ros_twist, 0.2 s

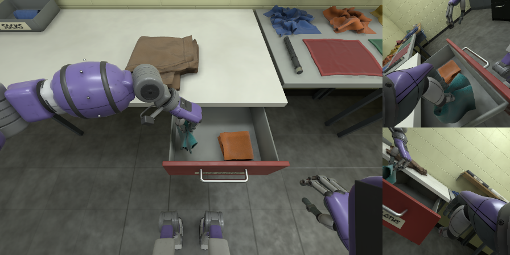R 194 -312 818, 47 0 -88, 88 0 47, 32, tips 15 24 124, 21 70 125, 4 70 125, -12 70 121. L 402 11 793, 0 7 -100, 0 100 7, 1, tips 22 -33 125, 22 -52 126, 3 -47 125, -11 -42 119. Base. Head 0 62. Camera 163 0 1253, 47 0 -88, 0 -100 0

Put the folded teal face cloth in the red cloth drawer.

right_twist: {linear: {x: 0.000, y: 0.000, z: 0.000}, angular: {x: 0.00, y: 0.00, z: 0.00}}
right_gripper: {position: 0.032}
right_thumb: {thumb_x: 0.000, thumb_y: 0.000, thumb_z: 0.000}
right_index: {index_x: 0.000, index_y: 0.000, index_z: 0.000}
right_middle: {middle_x: 0.000, middle_y: 0.000, middle_z: 0.000}
right_ring: {ring_x: 0.000, ring_y: 0.000, ring_z: 0.000}
left_twist: {linear: {x: 0.000, y: 0.000, z: 0.000}, angular: {x: 0.00, y: 0.00, z: 0.00}}
left_gripper: {position: 0.000}
left_thumb: {thumb_x: 0.000, thumb_y: 0.000, thumb_z: 0.000}
left_index: {index_x: 0.000, index_y: 0.000, index_z: 0.000}
left_middle: {middle_x: 0.000, middle_y: 0.000, middle_z: 0.000}
left_ring: {ring_x: 0.000, ring_y: 0.000, ring_z: 0.000}
cmd_vel: {linear: {x: 0.000, y: 0.000}, angular: {z: 0.00}}
head: {pan: 0.00, tilt: 0.00}
